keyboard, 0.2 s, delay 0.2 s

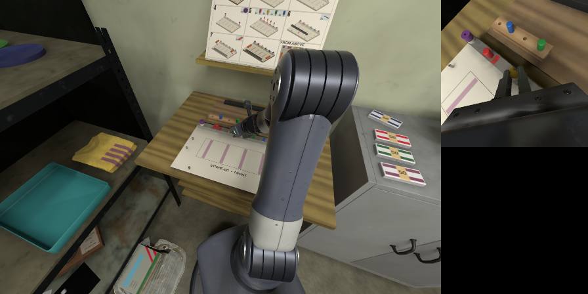R 61 547 578, -39 70 59, 83 0 55, 15. Base. Camera 601, 0 76 65, 100 0 0

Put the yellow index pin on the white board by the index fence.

> z11
